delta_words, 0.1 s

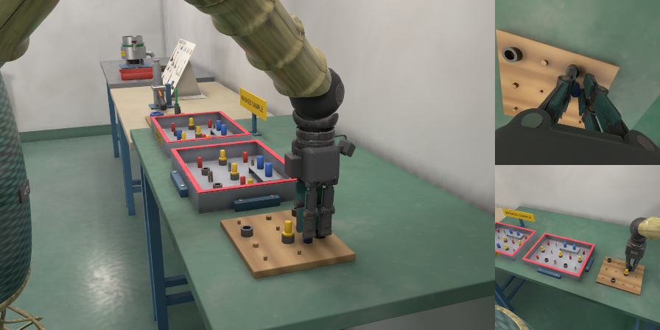R 107 381 825, 0 100 1, 29 0 -96, 16. Camera 428, -1 31 95, 100 2 0

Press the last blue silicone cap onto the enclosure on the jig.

R left 1 up 20 away 1 close 1
